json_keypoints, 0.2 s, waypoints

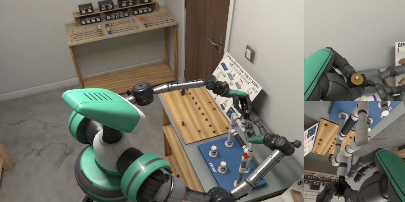R 595 -275 344, 50 86 12, -25 28 -93, 18, tips 15 30 124, 24 63 126, 6 63 126, -10 41 65, -21 39 59. L 623 -221 359, -14 -64 -76, -94 34 -11, 15, tips 14 -32 124, 15 -62 125, 4 -62 125, -12 -55 121, -28 -57 109. Base. Camera -278 -688 1298, 45 60 -66, 76 -65 -7
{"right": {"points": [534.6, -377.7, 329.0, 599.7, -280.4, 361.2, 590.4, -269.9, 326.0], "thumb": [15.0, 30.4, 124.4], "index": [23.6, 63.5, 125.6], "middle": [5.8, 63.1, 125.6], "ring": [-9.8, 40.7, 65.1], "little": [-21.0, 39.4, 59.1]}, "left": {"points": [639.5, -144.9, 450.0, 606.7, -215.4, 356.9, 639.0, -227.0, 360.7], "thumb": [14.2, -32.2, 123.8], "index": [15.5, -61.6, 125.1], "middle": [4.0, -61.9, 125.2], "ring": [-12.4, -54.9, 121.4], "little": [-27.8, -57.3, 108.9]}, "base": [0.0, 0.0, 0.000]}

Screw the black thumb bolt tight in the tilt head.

{"right": {"points": [547.1, -385.6, 331.2, 585.7, -274.1, 360.0, 605.5, -279.1, 328.3], "thumb": [15.1, 30.1, 124.3], "index": [24.6, 63.5, 125.6], "middle": [5.8, 63.2, 125.6], "ring": [-9.9, 41.2, 64.7], "little": [-21.2, 39.3, 58.1]}, "left": {"points": [639.9, -144.8, 447.7, 613.7, -217.5, 355.2, 632.9, -224.3, 357.5], "thumb": [16.7, -67.4, 107.7], "index": [20.2, -36.7, 114.2], "middle": [4.9, -48.7, 119.1], "ring": [-12.3, -56.3, 121.7], "little": [-27.7, -58.2, 108.9]}, "base": [-0.2, -0.3, 0.000]}
